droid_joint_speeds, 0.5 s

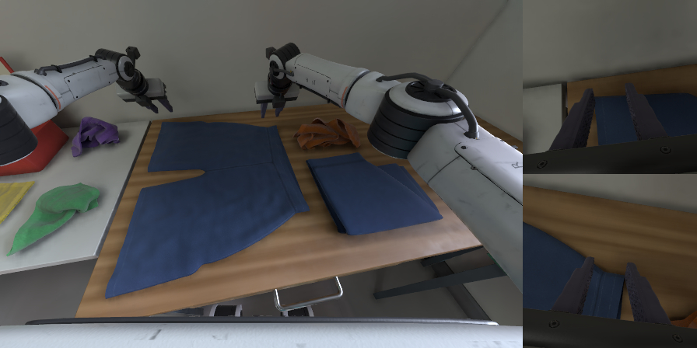R joints 91 -3 -96 31 -99 58 -153, 758 -33 861, 54 9 -84, 18 -98 0, 45. L joints 93 28 -107 33 92 -48 20, 789 391 861, 61 11 -79, 17 -98 0, 44. Torso joints 258. Base. Head 0 50. Camera 147 0 1223, 64 0 -76, 0 -100 0

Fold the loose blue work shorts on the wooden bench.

[-0.05, 0.05, -0.04, 0.11, -0.05, -0.06, 0.09, 0.65, -0.06, 0.02, -0.01, 0.06, -0.05, 0.07, 0.06, 0.66, 0.000, 0.000, 0.000, 0.000, 0.00, 0.00]
